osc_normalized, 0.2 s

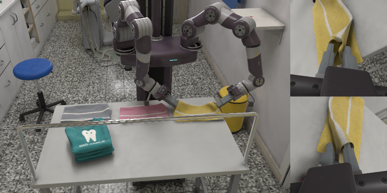R 346 58 841, 30 77 -56, 69 24 69, 20. L 370 279 840, 11 -83 -55, -62 38 -68, 20. Base. Camera 1493 -202 1696, -82 7 -57, 9 100 -1

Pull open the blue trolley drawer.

[-0.028, -0.092, 0.015, 0.000, 0.000, 0.000, 0.57, -0.006, 0.100, 0.019, 0.000, 0.000, 0.000, 0.57, 0.000, 0.000, 0.000]
